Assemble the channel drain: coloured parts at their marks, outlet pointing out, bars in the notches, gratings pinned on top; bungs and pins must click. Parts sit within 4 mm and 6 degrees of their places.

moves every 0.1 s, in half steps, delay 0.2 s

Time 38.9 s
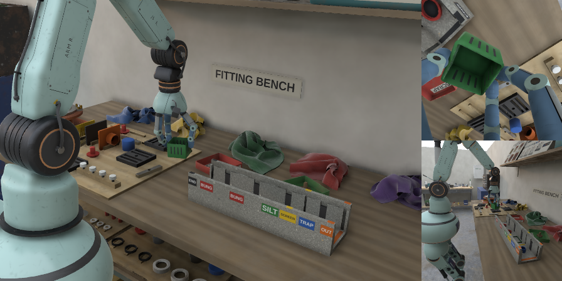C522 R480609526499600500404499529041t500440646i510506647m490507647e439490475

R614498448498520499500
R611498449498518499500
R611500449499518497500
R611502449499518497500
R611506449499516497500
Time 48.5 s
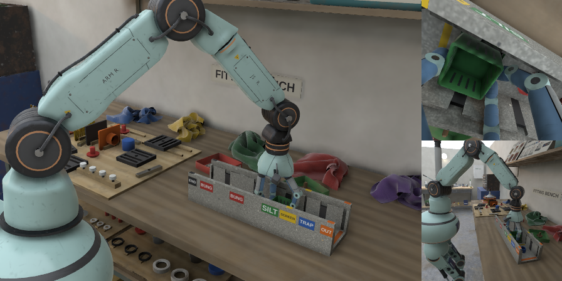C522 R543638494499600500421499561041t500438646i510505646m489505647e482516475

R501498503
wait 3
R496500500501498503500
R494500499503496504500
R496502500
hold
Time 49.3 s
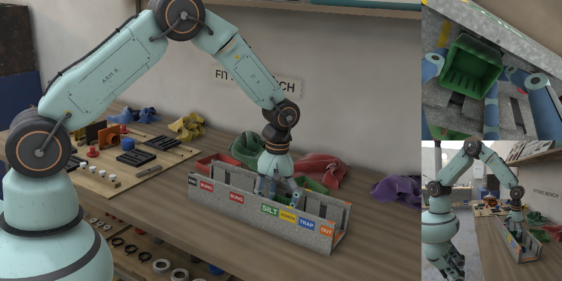C522 R543638495498600501420498560041t500438646i510505646m489505647e482516475

R500504500
R500506500
R500508500
R500506500
R500504500
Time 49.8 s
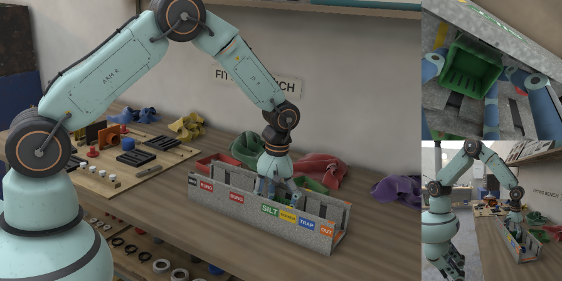C522 R543639495498600501420497560041t500438646i510505646m489505647e483517475

hold
hold
Rt500489499i502501500m499502499
Rt500481498i504502500m498503499
Rt500479496i505503500m497504499
Rt500485497i506504500m494505500
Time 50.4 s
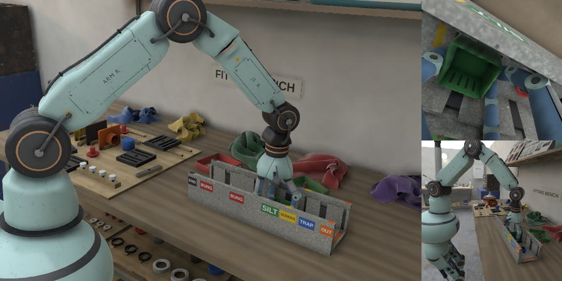C522 R543640495498600501420497560050t500424645i511506646m491506645e483517475

Rt500499500i507504501m491505502
Rt500506502i509503503m488505504
Rt500507502i512502506m484504507
hold
hold
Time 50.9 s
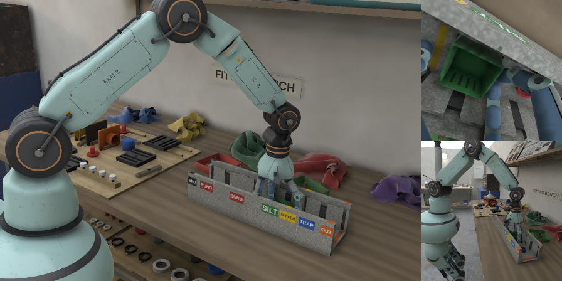C522 R543640495498600502420497560055t500422644i511508647m489509647e483517475

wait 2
R495500504
R493498505
R493490505
R495476506
R492452507
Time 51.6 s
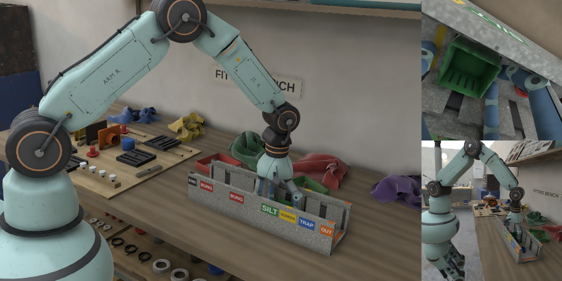C522 R542638495497600501420497560059t500423644i515507649m483509649e483517475

R486434513500504500500t500501500i493498495m511496494
R466434536500512500500t500502501i492498496m515494493
R443442559500518500500t500504501
R456466543499512502500t500504502i498500500
R483488516499504502500t500504501
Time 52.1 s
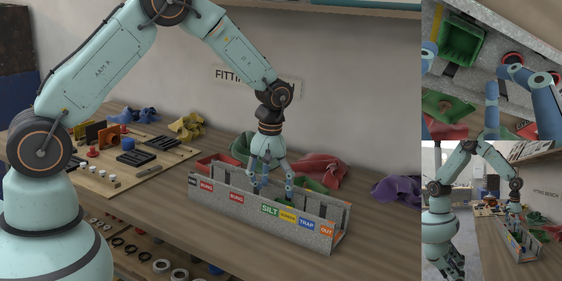C522 R533623504499600502426498567049t500426645i512507646m492505644e472507476

R502502501
hold
hold
R492500507
R485500517
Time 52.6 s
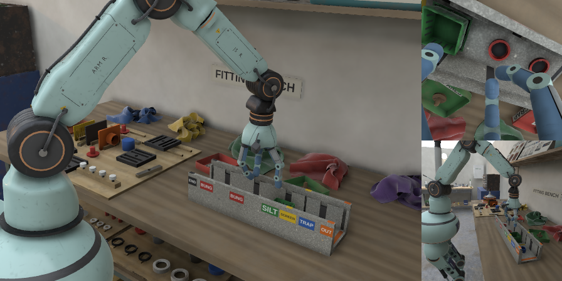C522 R533622505498600501426498568046t500429646i512507646m493505643e471506477

R471500530500504500500
R457500545500510500500
R440500559500516500500
R430500572500522500500
R421500581500526500500
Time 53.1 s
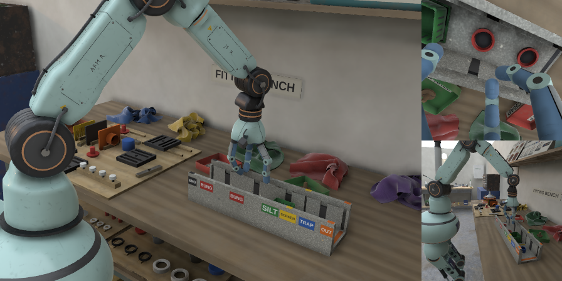C522 R523622515498600501431498573046t500429646i512507646m493505643e465504481

R415500587499528502500
R416500585499530502500
R419500584500534500500
R419500584502534501500
R415498587502536501500
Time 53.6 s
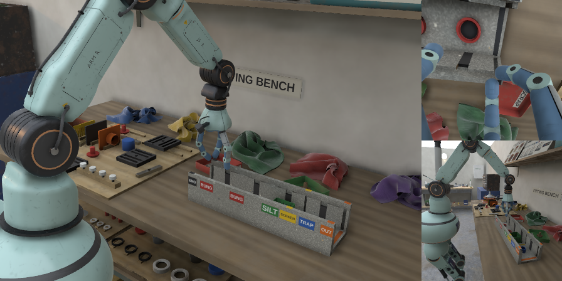C522 R501622538499600500454499589046t500429646i512507646m493505643e455503490

R415498587500538500500
R416500585499536502500
R417502583501536503500
R418502586502538501500
R418502586500538500500
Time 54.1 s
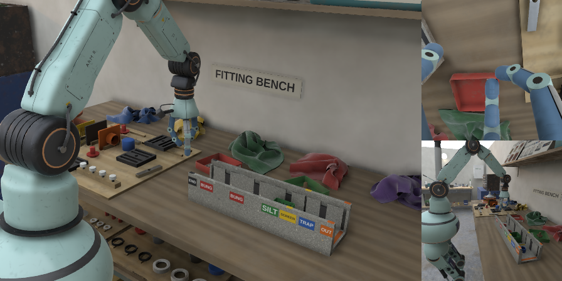C522 R477622562499600500487500599046t500429646i512507646m493505643e446506501

R415502587500536500500
R416502585500534500500
R419504584500534500500
R416506585502532501500
R416510585502530501500
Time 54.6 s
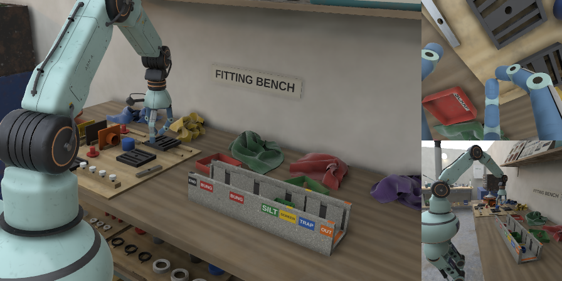C522 R455623586500600499521501598046t500429646i512507646m493505643e436514515

R421514581500526500500
R429518574500522500500
R443524559502516501500
R461528541502510501500
R480526521
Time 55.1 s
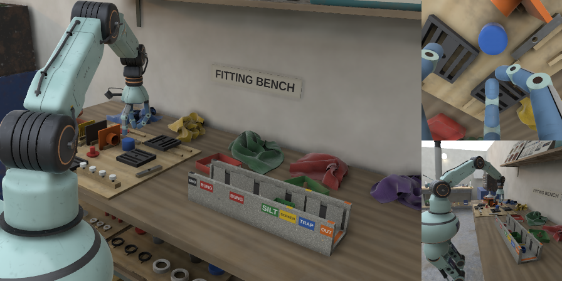C522 R433628608500600498544501590046t500429646i512507646m493505643e427530528

R495522506
R502512501
hold
hold
hold
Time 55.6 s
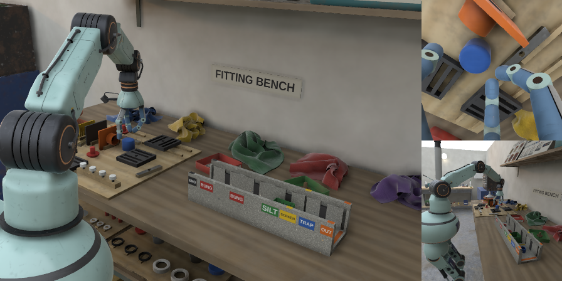C522 R432632610500600499545501589046t500429646i512507646m493505644e426535531

Rm497501502
Rm496502503
Rm496502503
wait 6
R501508498
R501516498
R501526498501500498500
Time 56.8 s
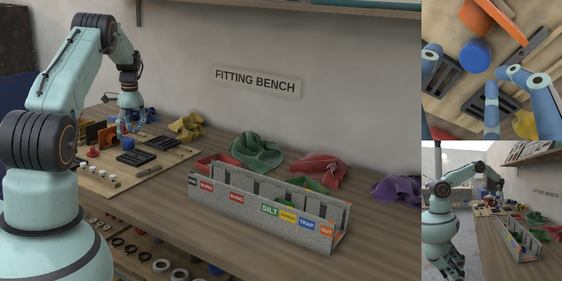C522 R432633610500600499545501589049t500429646i512507646m489507647e426535531

R501534498503500499500
R500528500
R500518500
R497510496
R496504494
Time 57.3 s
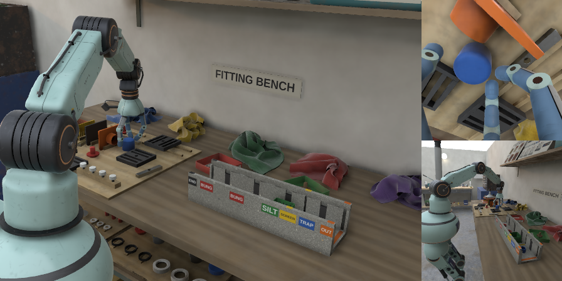C522 R432640609500600500545500589049t500429646i512507646m489507647e426537532

R498500495
hold
hold
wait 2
Rt500522500i497498500m503498500
hold
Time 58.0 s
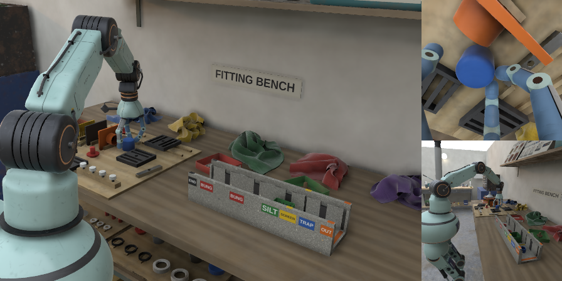C522 R432640609500600500545500589049t500429646i512507646m489507647e426536532

Rt500517500
hold
Rt500507500i498498500
Rt500510500i497497500m502497499
Rt500511499i496496499m502496498
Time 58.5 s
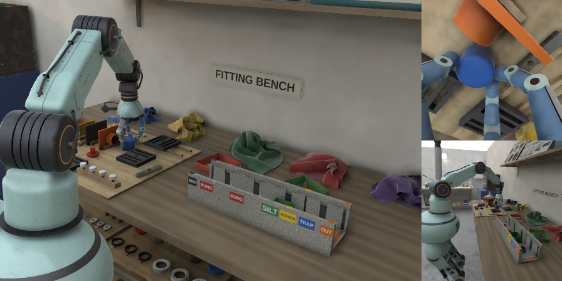C522 R432640609500600500545500589033t500449647i510506647m491506647e426536532

Rt500512498i495494498m503495497
Rt500513498i495492497m504493496
Rt500513498i495491496m505492496
hold
R500500500
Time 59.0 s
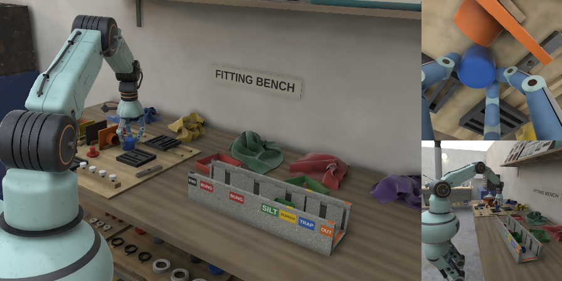C522 R432640609500600500545500589031t500451647i508507648m491506647e426536532

R500498500
R500490500
R504480497
R518468482500498500500
R535460466500494500500
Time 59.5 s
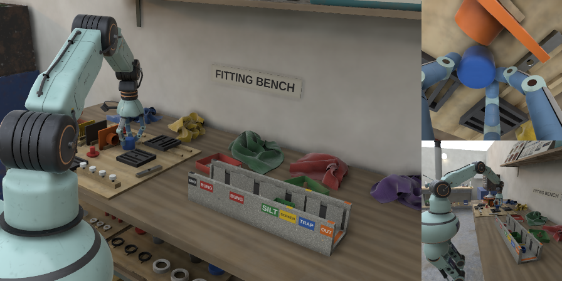C522 R432638608500600500545500589031t500451647i508506648m491506647e426535531

R554458447500488500500
R571462431498482499500
R581466420498478499500
R586470416497478501500
R585474418497476501500
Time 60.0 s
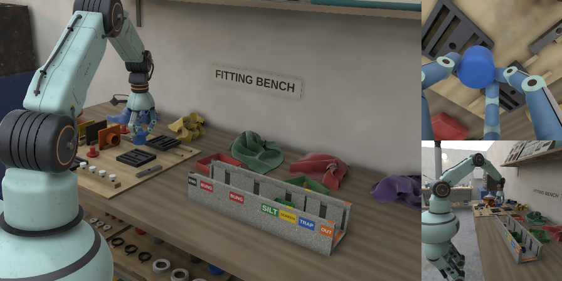C522 R450627590500600501530499595031t500451647i508506648m491506647e433519519

R587476417498474499500
R587478417498474499500
R588480415498472499500
R587482417498470499500
R587482418498470499500
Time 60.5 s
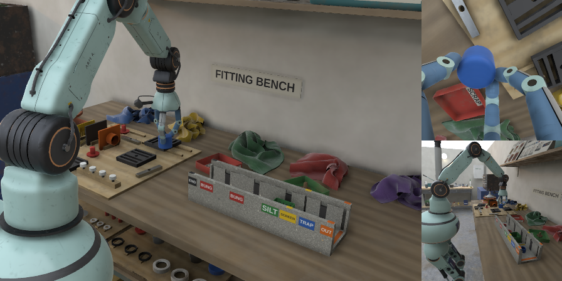C522 R472621569500600500508500600031t500451647i508506648m491506647e443507504

R588482415498470499500
R586484416498470499500
R588486415498468499500
R590484416498468499500
R588486415498468499500
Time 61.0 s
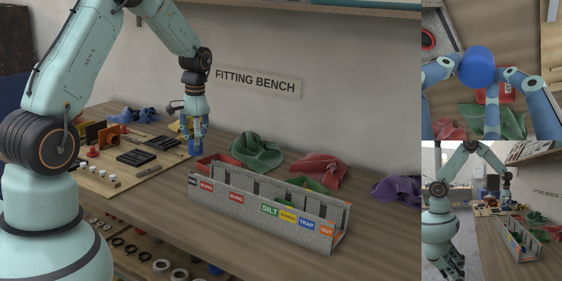C522 R498616543500600500476500597031t500451647i508506648m491506647e451501491

R588486415498468499500
R587486417498470499500
R588488415498470499500
R588488415498470499500
R587490417498472499500
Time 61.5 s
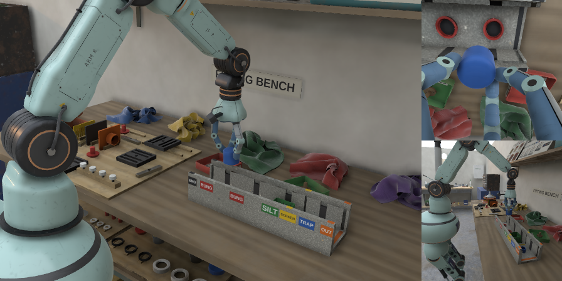C522 R522612519499600500449500586031t500451647i508506648m491506647e460501481

R587492417498472499500
R586494416498474499500
R588496415498476499500
R587498417499476497500
R585504418499478497500
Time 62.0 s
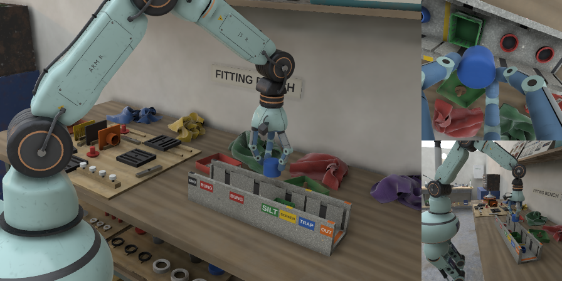C522 R546610496499600499429500570031t500451647i508506648m491506647e472506473

R577510425498482499500
R561522442498486499500
R543532459500490500500
R522532480
R507524495
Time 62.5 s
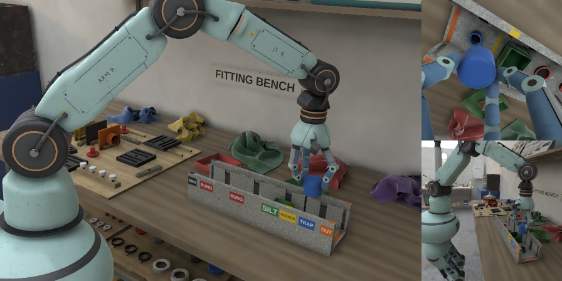C522 R563616479499600500420499560031t500451647i508506648m491506647e485516466

R500514500
hold
hold
hold
hold
R501510503
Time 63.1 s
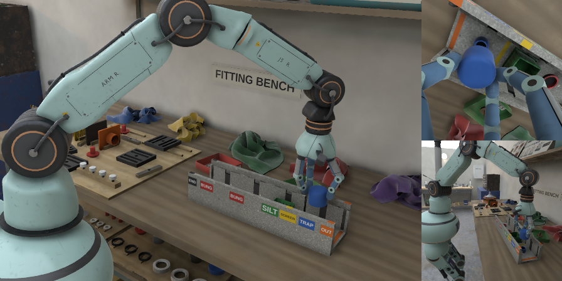C522 R563618479499600499420500560031t500451647i508506648m491506647e486518466

R503524504
R504544502
R502558501
R500562500
R500556500
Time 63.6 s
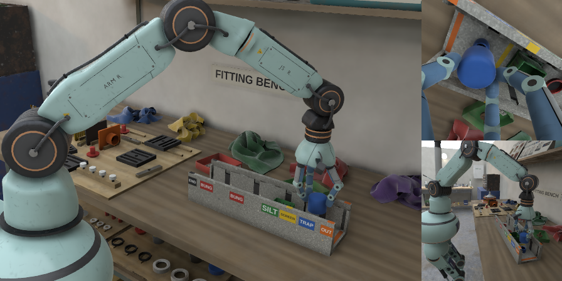C522 R564629479499600499420500560031t500451647i508506648m491506647e489522467

R500542500
R500530500
R500520500
R500518500
R500510500
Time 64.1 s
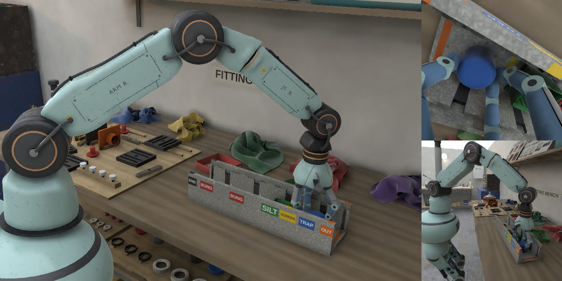C522 R564638479499600499420500560031t500451647i508506648m491506647e493527467

hold
hold
Rt500481499i505499498m499500499
Rt500470496i507499497m498500499
Rt500467493i508500497
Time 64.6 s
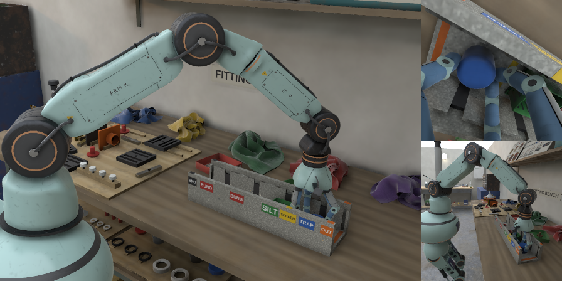C522 R564639479499600499420500560033t500447647i508505647m491505647e493527468

R500500500t500492499i504501500
Rt500511503i504502503m497501502
Rt500517504i503503505m495501503
Ri498502504m493501504
Rt500505501i496501503
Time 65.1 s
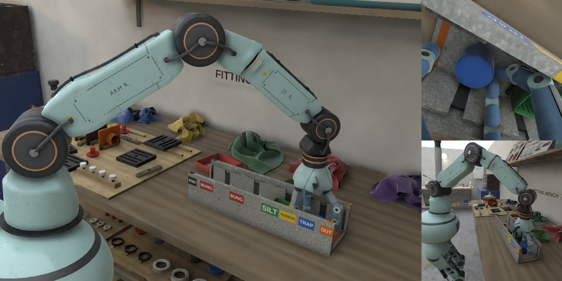C522 R564640479499600499420500560046t500432646i512506646m490506647e493527467

Rm496499502
Rt500501500i499499499m500498500
Ri501499498m503498497
Ri501499498m507498495
Rm508498493
Rm504500497
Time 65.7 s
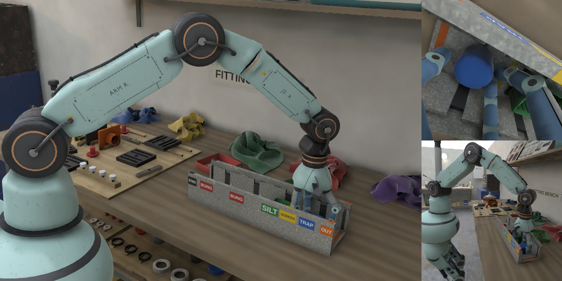C522 R564639479499600499420500560041t500438646i509506647m490505646e493527468

Rm500501500
R497500501m495502504
R496500503m492502506
R496494503m496501503
R497488501m500499500
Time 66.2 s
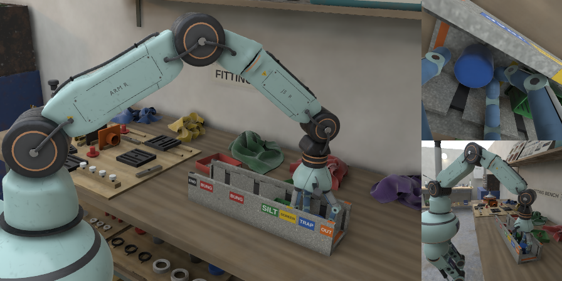C522 R563640480499600499420500560042t500438646i510506647m489507647e493527468

R500478500
R500470500t500501500m502499499
R500472500
R500480500
R500490500
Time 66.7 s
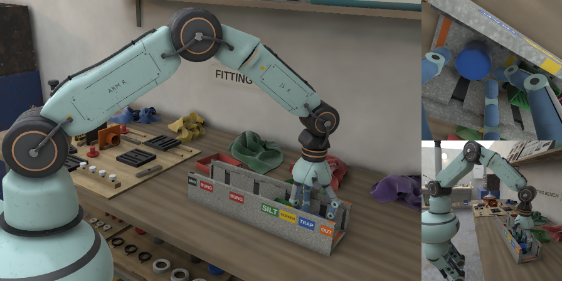C522 R563634480499600499420500560041t500438646i510506647m489506647e491524467

hold
hold
R500490500t500508500i508504500m493504500
R494480504t500517500i511506500m490506500
R474472516
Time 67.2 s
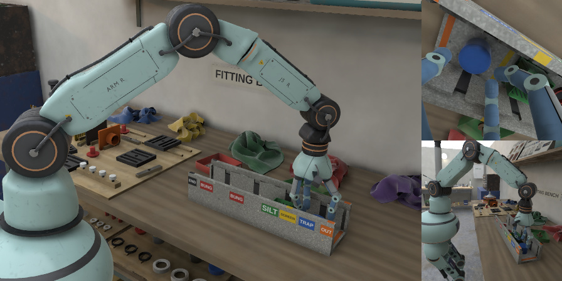C522 R563631480499600499420500560041t500441646i511507647m489506647e490523467

R452468532500498500500t500512500
R429470547500496500500t500512500m497502500
R409476559500496500500t500512500
R397482564500494500500t500512500
R397488566500494500500t500512500
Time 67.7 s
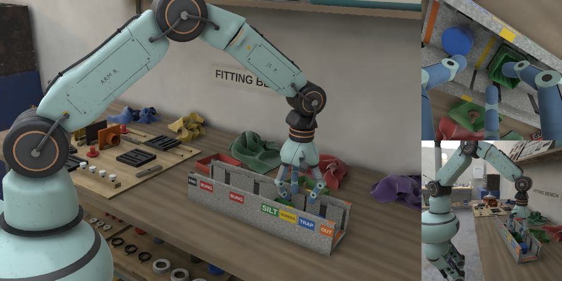C522 R548624490500600499418500558040t500463647i520512647m479512647e478511471

R393490569499494502500t500504499i493496497m507496497
R396492568501494503500t500514493i479488488m521488488
R395496570501494503500t500504499i496498498m504498498
R395498570502492501500t500511497i492495496m509495496
R393498569502492501500t500496504i513507506m487507506
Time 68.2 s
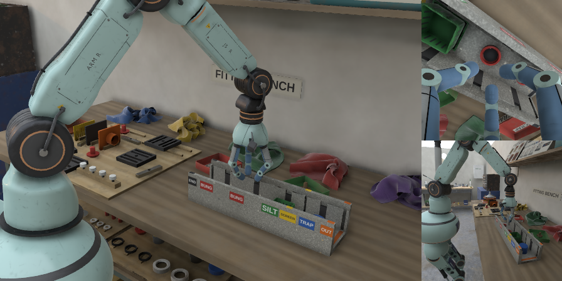C522 R519621509500600499415501553010t500480643i508505640m492505640e461500478

R393498569501492503500
R396498568501492503500
R398500567502494501500
R396502568500494500500
R395502570501492503500
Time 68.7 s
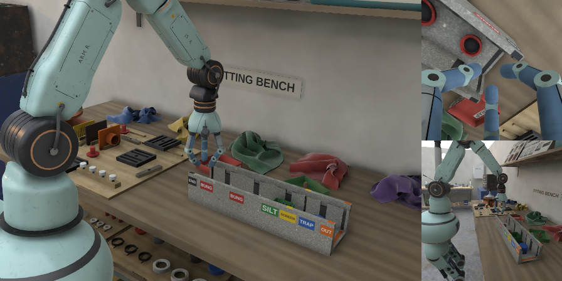C522 R490621528501600499412501547031t500476647i520511646m480511646e447496483

R394502572501492503500
R396502568501492503500
R393502569501492503500
R396502568502492501500
R394504572502492501500
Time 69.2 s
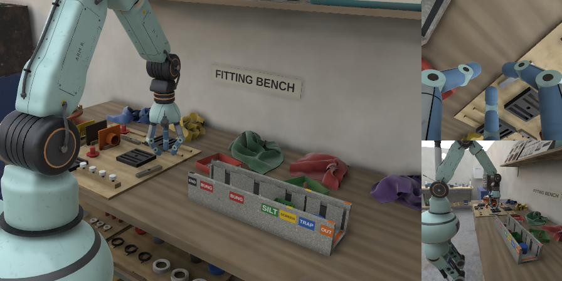C522 R460621547500600499408501540032t500476647i520512646m479512646e437496491

R392506571501494503500
R393506569501494503500
R395506570502492501500
R395508570502494501500
R395510570501494503500
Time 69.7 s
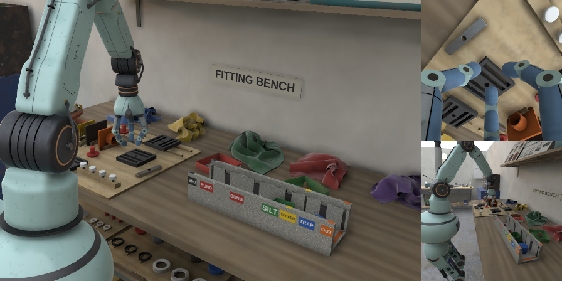C522 R434622564501600499406501534032t500476647i520512646m479512646e426501502

R398514567501494503500
R406516562502496501500
R420522551
R442528538502498501500
R471528521
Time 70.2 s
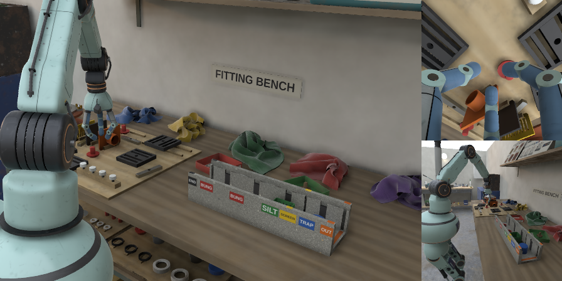C522 R405627583501600499404501530032t500476647i520512646m479512646e414511515

R492524507
R500514500
hold
hold
hold
